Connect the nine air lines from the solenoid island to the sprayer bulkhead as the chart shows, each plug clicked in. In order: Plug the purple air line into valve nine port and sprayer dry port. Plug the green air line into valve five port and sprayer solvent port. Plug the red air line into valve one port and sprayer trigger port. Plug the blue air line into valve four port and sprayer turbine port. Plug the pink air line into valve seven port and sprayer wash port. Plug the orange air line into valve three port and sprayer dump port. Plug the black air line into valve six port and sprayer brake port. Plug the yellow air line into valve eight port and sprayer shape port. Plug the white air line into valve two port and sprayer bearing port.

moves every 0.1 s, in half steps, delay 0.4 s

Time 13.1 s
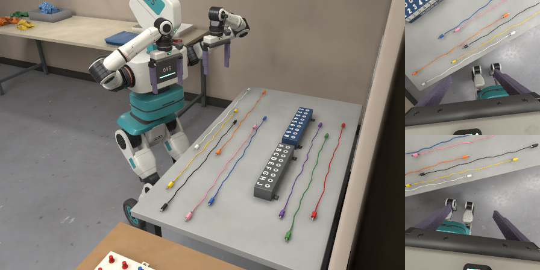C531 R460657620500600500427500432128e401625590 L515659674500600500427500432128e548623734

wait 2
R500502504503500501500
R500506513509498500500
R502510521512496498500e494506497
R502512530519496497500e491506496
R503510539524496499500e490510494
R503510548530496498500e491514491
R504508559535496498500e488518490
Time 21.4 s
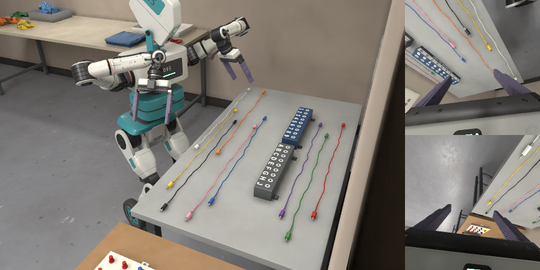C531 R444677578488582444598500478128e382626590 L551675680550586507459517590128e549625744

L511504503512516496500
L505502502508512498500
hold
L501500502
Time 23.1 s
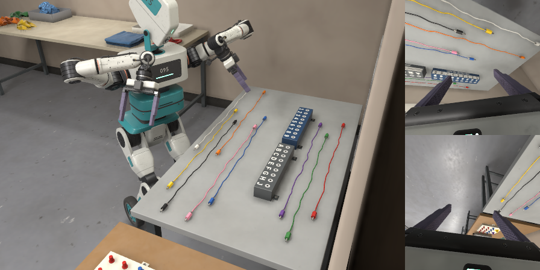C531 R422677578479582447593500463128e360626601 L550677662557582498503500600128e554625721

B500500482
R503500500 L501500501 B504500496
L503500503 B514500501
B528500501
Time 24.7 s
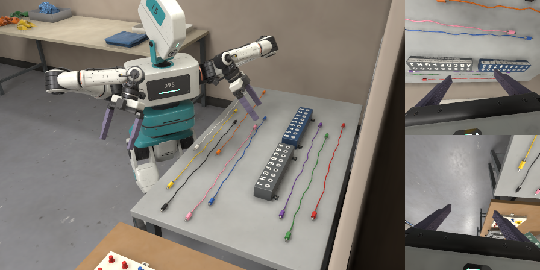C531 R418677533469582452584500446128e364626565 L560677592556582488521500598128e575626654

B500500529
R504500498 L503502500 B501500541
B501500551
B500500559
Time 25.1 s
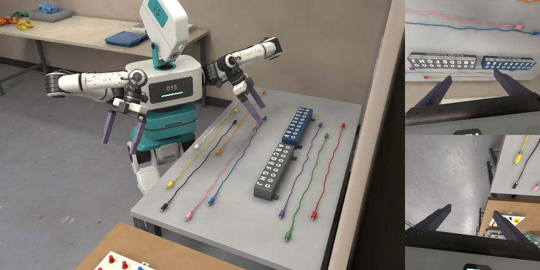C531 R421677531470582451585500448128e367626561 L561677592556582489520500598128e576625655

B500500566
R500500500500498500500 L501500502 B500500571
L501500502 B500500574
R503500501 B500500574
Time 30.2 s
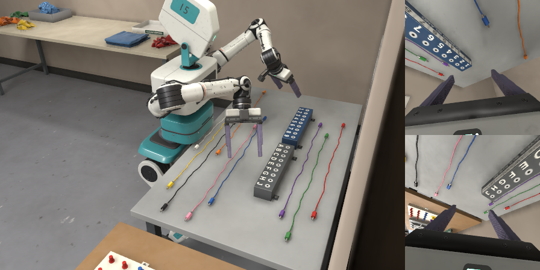C531 R542689520499578438600501500081e478624525 L612690664549578539439499579084e573622711

R566542430493516499494e570542526 L582542462504484494494e515550412
R560552437493516499500e567550527 L574552466504484494500e510558412
R552560448493514499500 L563560469504486494500
R536560464495508498500 L543560479502492495500
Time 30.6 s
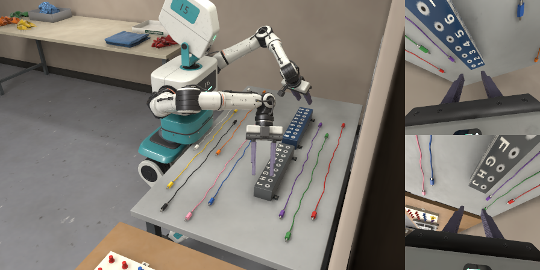C531 R557698504489574434599502485039e494631529 L631698655545575549428499569040e578629691

R520554481496504497500 L523554489500496496500
R510536493496502497500 L510536493501498497500
R505522496497502499500 L505520496
R504512498e501518497 L502510499499500498500
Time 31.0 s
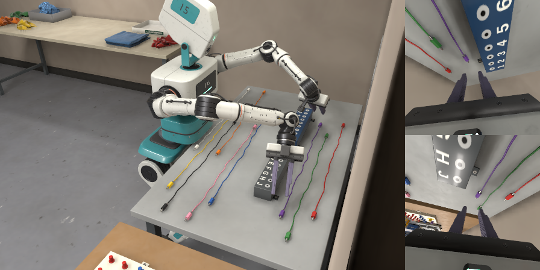C531 R568710492481572433597501474035e508643535 L644710649542572556420499560035e580643674

R502506499e497514495 L500506500
Re498506496 L500504500
hold
hold
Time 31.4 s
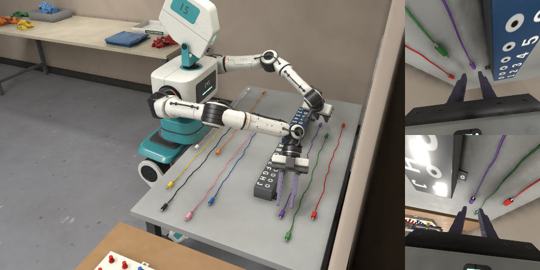C531 R569716491481571432596500473035e510648536 L646716648542571557419500559035e580647671

hold
R496512502500500500492 L496512502500500500492
R493524504 L493524504
R494526501 L495526504
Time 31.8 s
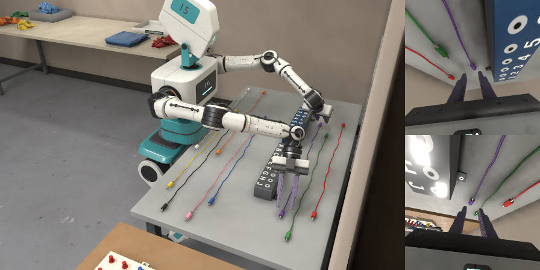C531 R569716491481571432596500473035e510649535 L646716648542571557419500559035e580648671

R496522500 L499522503
R498520501 L500520500
R500518500 L499516498
R502510499 L500510500
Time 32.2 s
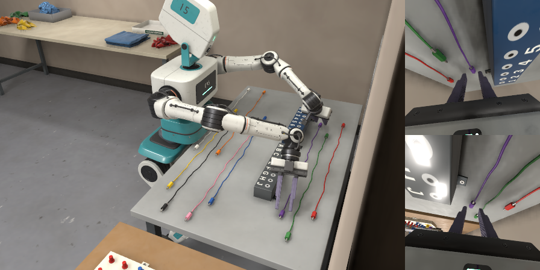C531 R568721491481570432596500473027e509650535 L645721649542571557419500559027e580649672

hold
hold
R500504500500498500473 L500502500500500500473
hold
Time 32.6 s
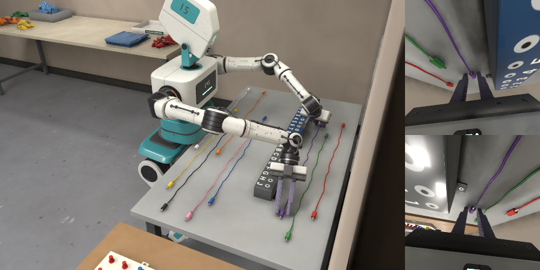C531 R568723491481570432596500473027e510652535 L645724648542571557419500559027e581651671

hold
hold
hold
hold
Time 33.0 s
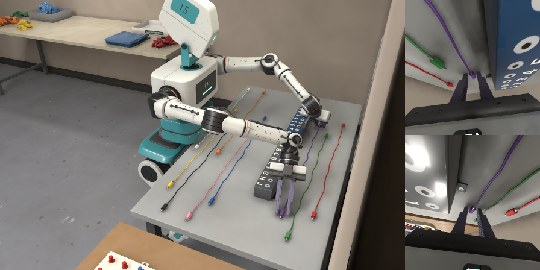C531 R568723492481570431596500473016e509652535 L645724648542571557419501559027e581651671

hold
hold
hold
hold
R501500502502502499500 L502498499
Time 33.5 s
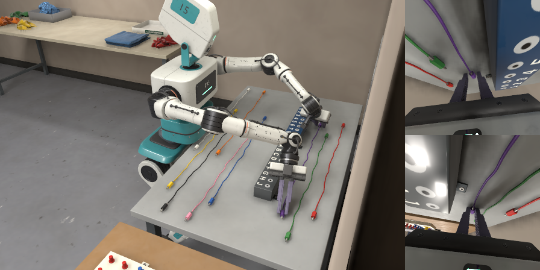C531 R568723492481570431596500473014e510652535 L645724649542571557419500559024e581651671

R501480506503504496500 L496478495496496500500
R503454514505506491500 L490454489490492498500
R501436520506512486500 L483438484485488496500
R503436523509516482500e486458498 L480436477480484496500
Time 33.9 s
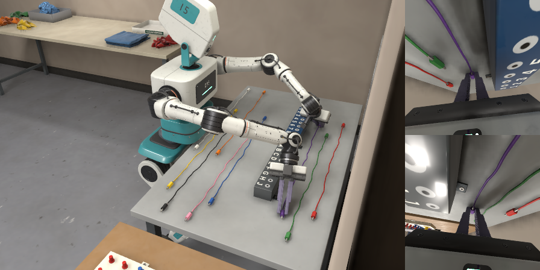C531 R568723492481571432596500473014e510652535 L645724648542571557419500559014e581651671

R504448522512520479500e485466496 L481446471477480494500
R506460522512522474500 L482460469474478493500
R506468517512524474500 L482468469472478494500
R507472514512524474500 L483472470471478494500
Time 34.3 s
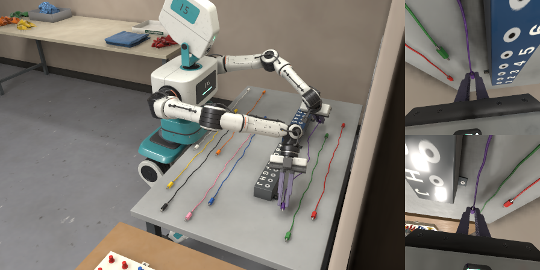C531 R568713495483575436594493467014e506645533 L642713646540575553416507553014e580644674

R507474514512522474500 L485476469472478494500
R507476514512522474500 L486478467472478494500
R509478513512522474500 L486478467472478494500
R510480515512522474500 L485478469472478494500
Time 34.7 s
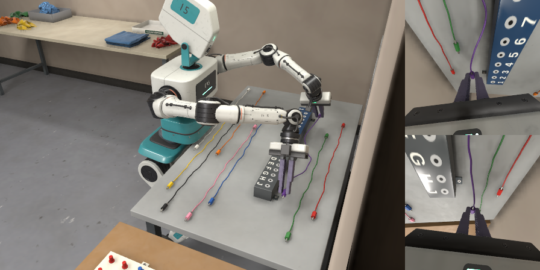C531 R570703500489584447582478448014e503641531 L638703638535584541408523533014e579639677

R509480513514522473500 L487480469472478494500
R508480512514522473500 L489480468471478494500e497484517
R509480513512522474500 L486480467471478494500
R507480514512522474500e473490486 L484480468472478494500
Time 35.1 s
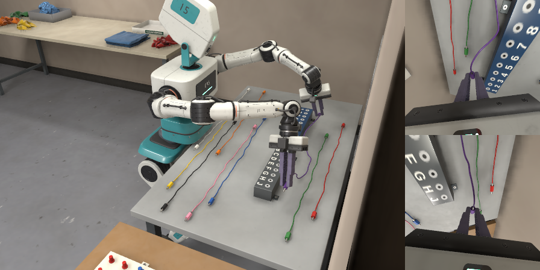C531 R571699503497589455568469434014e498639528 L635699631534589530406531513014e579637679

R507480514512522474500 L485480469472478494500
R505480515512520474500 L485482469472478494500
R503482516512520474500 L483482470472478494500
R503482516514522473500 L481482471472478494500
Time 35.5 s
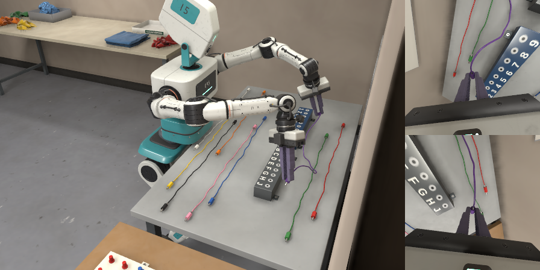C531 R573694506509592463549463421014e492638525 L632695624535592516407536489014e579634683

R501484515514522473500 L480482472470478493500
R499484516512522474500 L478484473470478493500
R496484520512522474500 L474486475472478494500
R494486521512522474500 L471486477473480495500
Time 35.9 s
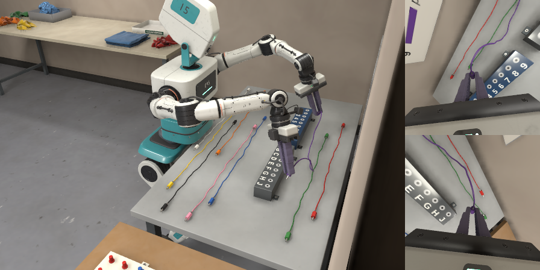C531 R574690509522592469527463411014e484638521 L628690617538592502413537466014e579632688

R490488521512522474500 L469486477472480494500e494486521
R486488525514522473500 L465488479472478494500
R478492528514522473500 L458492483472476494500
R475496530513522476500e450506489 L450496484471478494500
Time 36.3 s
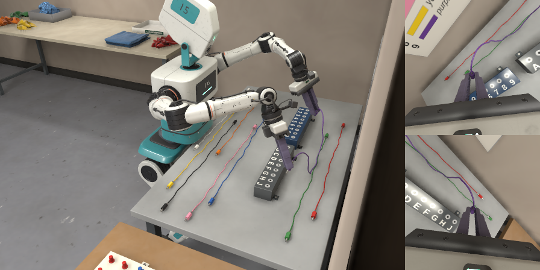C531 R574686513536589472504469405014e476639517 L623687611544589489423531444014e579631694

R469498533513522476500 L445500487472478494500
R462502536512522474500 L440504492472478494500
R460512536514522473500 L439510490472478494500
R464522531513520476500 L445520492473478495500
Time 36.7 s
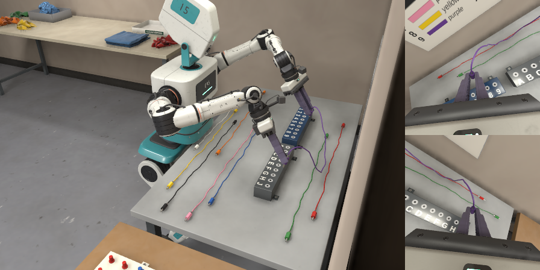C531 R570684519549583473481479404014e465641514 L614684607552583478436521426014e578628698

R478548515509514482500 L468548494481484498500
R496572500506508490500 L494572496488490499500e514528482
R506572495503504496500 L507572496e513530485
R508556494 L508556498e510526488
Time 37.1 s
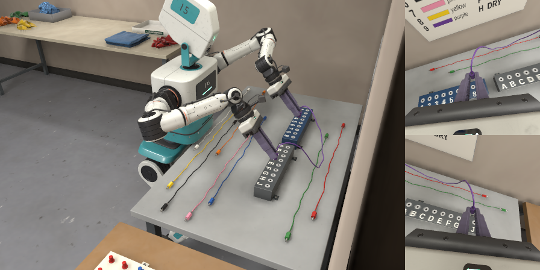C531 R562686527561574471462494408014e454647512 L601686605561574470450506413014e577628697

R505534497 L508536498
R504520498 L505520497
R502510499 L502510499
R502504499 L500504500
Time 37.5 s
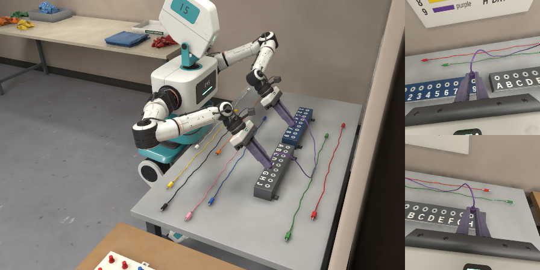C531 R561700527564571470457500410014e452652511 L599700604563571469456500410014e580634693

L500502500499500498500
L500500500
R499500498
hold
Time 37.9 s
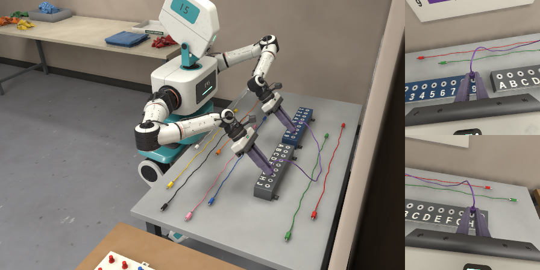C531 R562704527564571470457500410014e453653511 L600704604563571469456500410014e581636693

hold
hold
R498506501501500497500 L500502500499500498500
R497512499502500495500 L500506500496500497500
R497512499 L497510499
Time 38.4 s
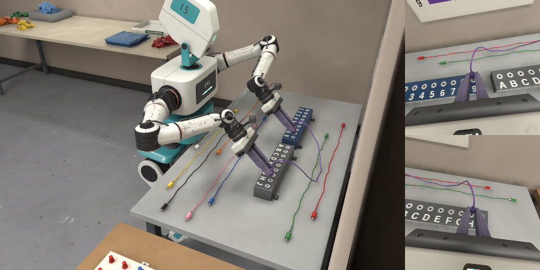C531 R562704527564571470457500410014e453653511 L600704604564571469456500410014e581636693

R501510502 L498510501
R501508502 L500508500
R500508500 L500508500
R500508500 L500510500
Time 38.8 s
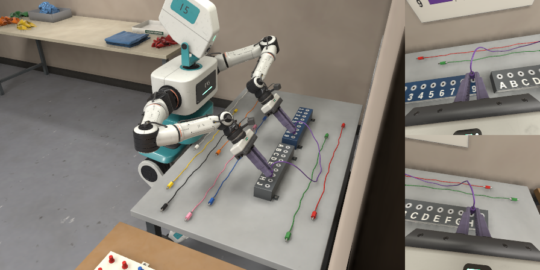C531 R561706527565570470457502410014e451654511 L600706604564569468456499410014e581637693

R500510500 L500510500
R500512500 L500512500
R500518500 L502516499
R500520500 L502520499
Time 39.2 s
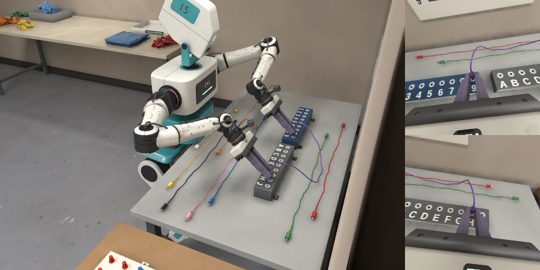C531 R561708527565570470457502410014e452655511 L600707604564569468456499410014e582638692

R499522498 L502520499
R499526498 L501526497
R499530498 L501528497
R499528498 L502524499
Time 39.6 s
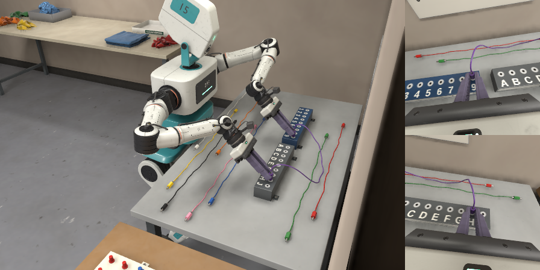C531 R562710527566568470457502410014e452656511 L600709604565568467456499410014e582639692

hold
R499518498 L502516499e497496499
R499510498503500505500e503492501 L502510499e497494499
R499502498 L502502499
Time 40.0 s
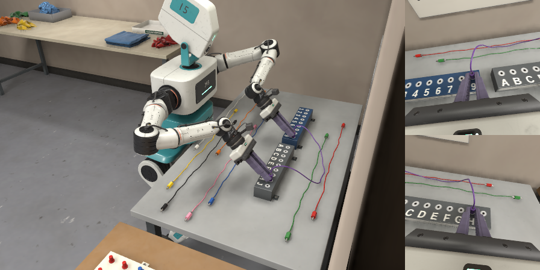C531 R562711527567568469457502410014e452657511 L600710604566568467456499410015e582640691

R500496500 L502496499
L502494499
hold
hold
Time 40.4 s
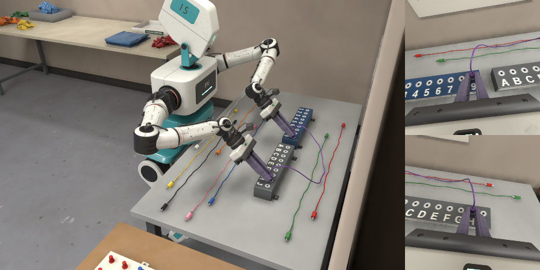C531 R562711527566569470457502410014e452656511 L600710604565569468456499410014e582639692

R497494499 L500500500500500500500
hold
hold
hold
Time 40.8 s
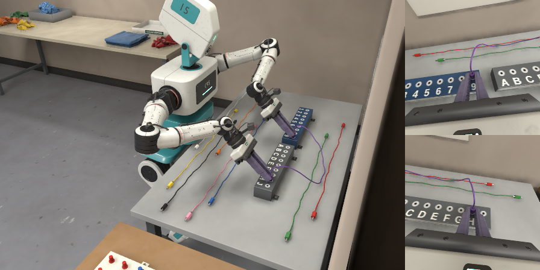C531 R562711527565570470457502410014e452655511 L600710604564570468456499410014e582639692

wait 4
R498494501499500498515 L500500500500500500514
R498494501499500498509 L500500500500500500508
hold
hold
hold
R499502498
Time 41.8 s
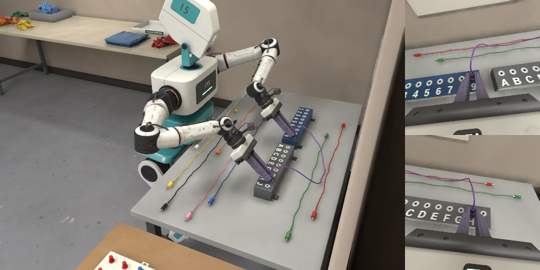C531 R562711527566570471457502410014e452655511 L600710604564570468456499410014e582639692

R496498500 L495496503
R481482507 L480478510499500498500
R469462513497498504500 L471458514502502499500
R468450507493490512500 L475446517513510500500
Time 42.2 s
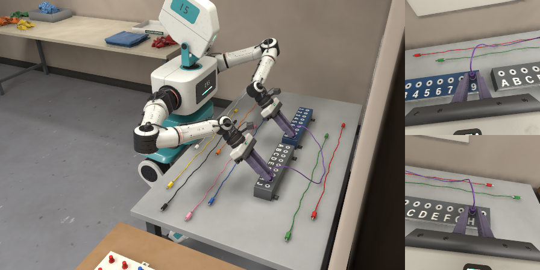C531 R561710527566569470457502410023e451655511 L600710604564570468456499410022e582639692

R476446496490482521500 L486446516523518502503
R485448492487478524500 L495450513526522503500
R492454488486478525503 L504454512529524504500e484464517
R497460484486478525500 L509462509529524504500e485470510
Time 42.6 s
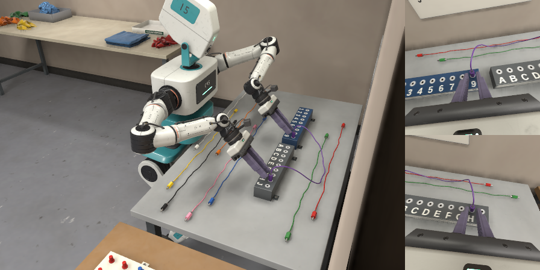C531 R557704529565570470459499409023e447654511 L595704606564570468454501411022e580634694

R498466479487478524500 L512468507529524504500
R501474475487478524500 L518474509529524504500
R505480473486478525500 L522480509528522502500
R505484469486478525500 L525486510528522502500
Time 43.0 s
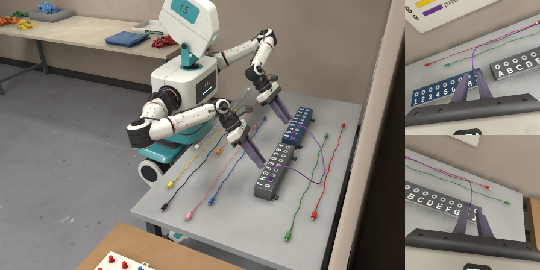C531 R554693526556578473476484404023e449648512 L595693609557578473439517422025e577626698

R506488466485478523500e530474507 L526490507530524503504
R507492465485476523500 L529492508530524503500
R508494462486476525503 L531494509528524502505
R508498462486478525500 L531496509528524502500
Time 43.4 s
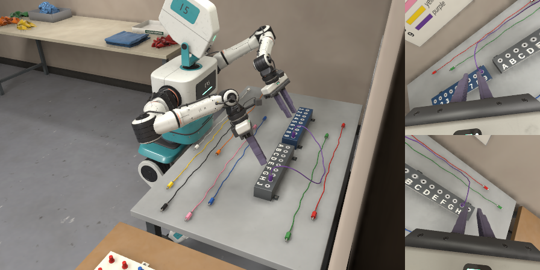C531 R554687520543586473500470404026e455644513 L600687611550585482425532442025e576625698

R510498462485478523505 L533498508528524502507
R509500460485478523500 L535500507528524502500
R511500459486478525500 L536502509528524502500
R512502456485478523500 L537502511530524501500
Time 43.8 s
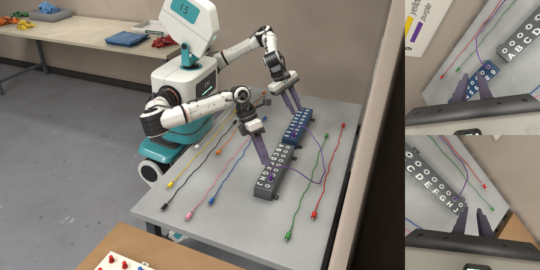C531 R556686512532590471524463410029e463640514 L606686613545589493415540466030e576625693

R512502456485478523500 L538502508530524501500
R512502456485476523500 L538502508528524502500
R512504456485476523503 L538504510528522502504
R512506456485478523500 L540504509528522502500
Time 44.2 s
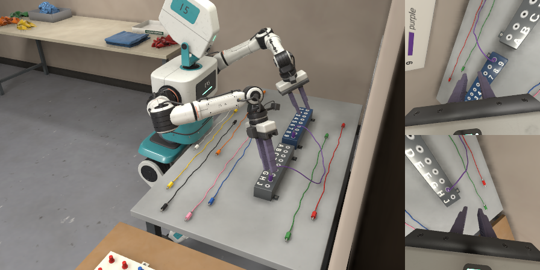C531 R558686502520592465546460421031e471637517 L614686615543590504410543492032e576626687

R514506455485478523505 L539504507528524502506e492504461
R512508456486478525500 L538508508528524502500
R512508456483476524500 L537508507528524502500
R513512458485476523500 L538512508530524501500
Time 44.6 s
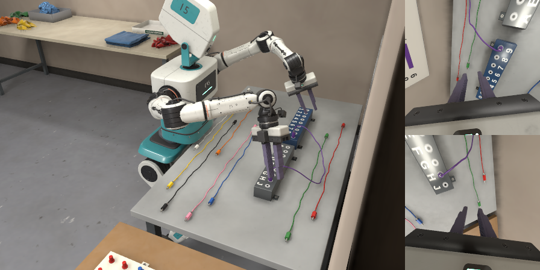C531 R560687494511591459564462434031e480636520 L622687617542589515410540514033e575628679

R513514458485478523500e535502516 L538514508530524501500
R513518458485478523500e535504516 L537520507528524502500
R513522458485476523503 L538524508528524502503
R513532458485476523500 L537532506528524502500
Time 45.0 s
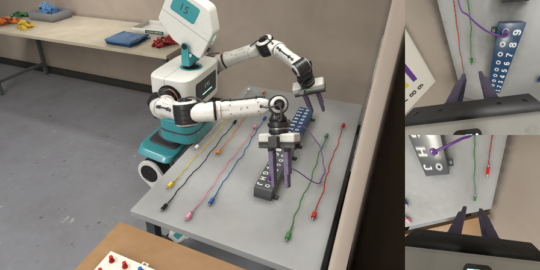C531 R563688484502587450581469451036e488637523 L630688619544586526414532539038e574631670

R513544463485478523500 L534544506528524502500
R509566469486480522500 L529566506526522503500
R508580476487480520500 L522580505523520502500
R506574481490484516500 L515574504518516500500
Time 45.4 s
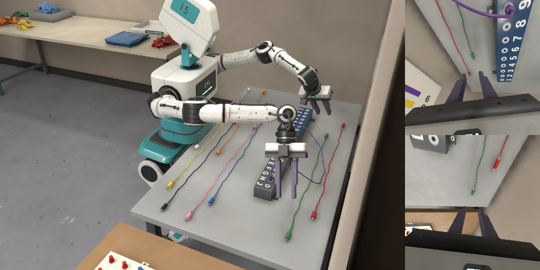C531 R566694473496579439594483471036e495640526 L639694621549579538424517562038e573637663

R504558489494490510500 L509558500513512500500
R501536493495494504500 L507536501507508501500e498518492
R500520496497496504500 L504520500503504501500e496504493
R501510497 L500508500502502499500e499502498
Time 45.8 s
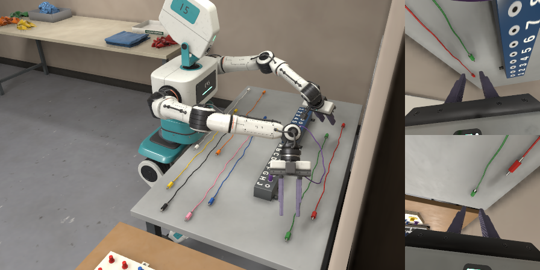C531 R568710467493573432599497486039e500649527 L645710622553573544434504575041e574648658

R502506499 L500506500
hold
R501500502500498500500
hold
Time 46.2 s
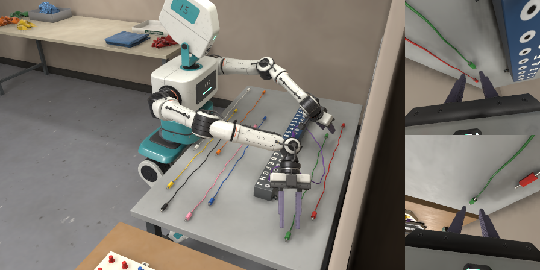C531 R568716466492571430599500489039e501652527 L646716622555571545437500577041e573651656

hold
R498512496500500500491 L501512502500500500491
R499526494 L501524502
R499528494e506508504 L501526502
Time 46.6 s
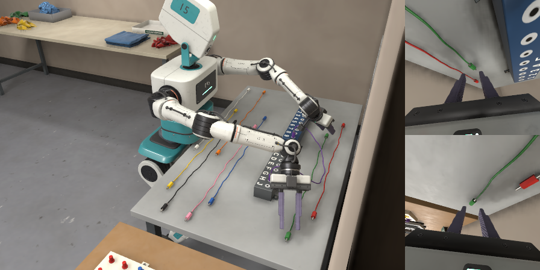C531 R569716466493571430600500490039e501652527 L646716622555571544437500578041e574651656

R499522498 L500522500
R500518500 L500518500
R500518500 L500518500
R500510500 L500512500
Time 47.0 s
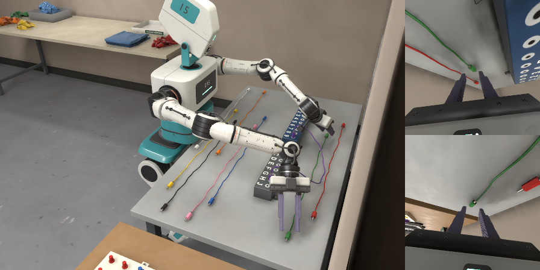C531 R568720465493571430600500490030e502654527 L646720622555571544437500578033e574654656

hold
hold
R500504500500500500485 L500500500500502500485
hold
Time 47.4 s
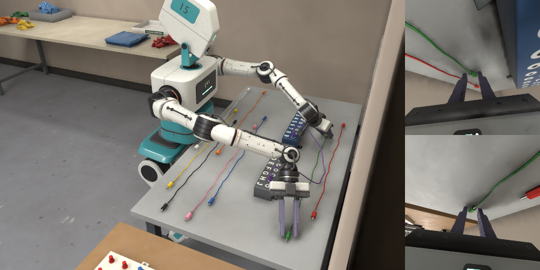C531 R568723465493571430600500490030e502655528 L646724622555571545437500578033e574656656

hold
hold
hold
hold
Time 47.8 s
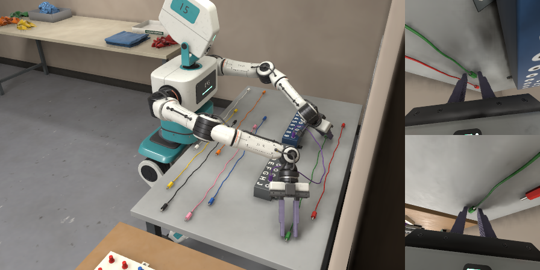C531 R568723465493570429600500490030e502655528 L646724622556571544438500578031e574655656

hold
hold
R500504500502500499492 L500500500500500500491
R501504502502500499492 L499500498500500500491
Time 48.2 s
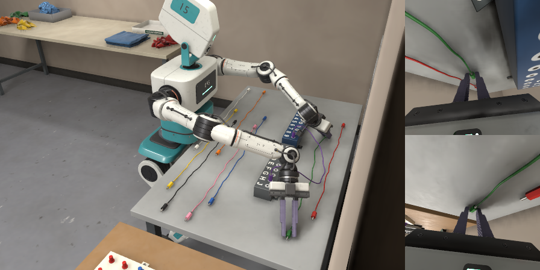C531 R568723465493570429600500490016e502655528 L646724622556571544438500578018e574655656

R503504501500500500493 L501500497500498500491
R504504505500500500493 L500502496500500500492
R504500507502500499493 L497498495500500500493
R504480512505504496500 L492478493496496500493
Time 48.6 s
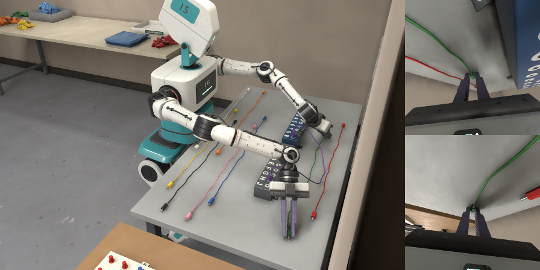C531 R568723465493570429599500490014e502655528 L646724622556571544438500578016e574655656

R503454516505508493500 L488454490491492500493
R503436525507512488500 L486438489484486499500
R505436533511518481500 L483436488479482497500
R508448539512522479500 L484448490477478498500
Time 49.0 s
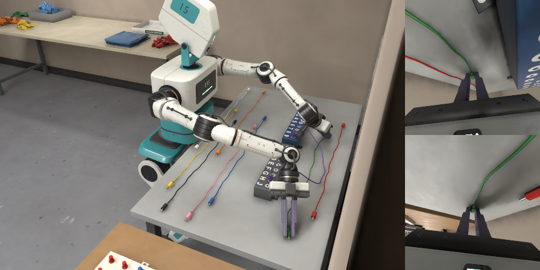C531 R569723466493571430599499490014e502654528 L645723621555571544437501578015e574654656

R508460539513522476500 L486462494474476497500
R510470539513522476500 L489470496471476496500
R510474539515524477500e495482503 L489472496471476496500
R512476539515524477500e493480504 L491476495472476498500
